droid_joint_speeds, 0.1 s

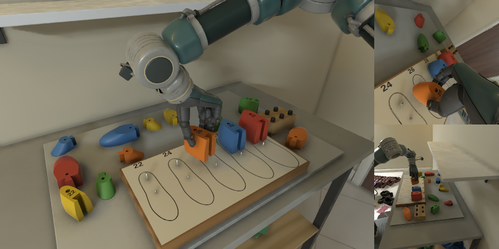R joints 124 17 -122 100 110 -103 147, 467 -82 924, -17 -2 -98, 15 -99 0, 31, tips 15 21 125, 24 68 125, 7 68 126, -10 42 56, -22 42 51. Torso joints 558. Base. Camera 167 221 1226, 63 -56 -54, -67 -74 -1

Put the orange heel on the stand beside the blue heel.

[-0.07, 0.12, -0.12, -0.27, 0.29, -0.15, 0.40, 0.83, 0.000, 0.000, 0.000, 0.000, 0.000, 0.000, 0.000, 0.000, 0.000, 0.000, 0.000, 0.000, 0.000, 0.000, 0.000, 0.000, 0.000, 0.000, 0.00]
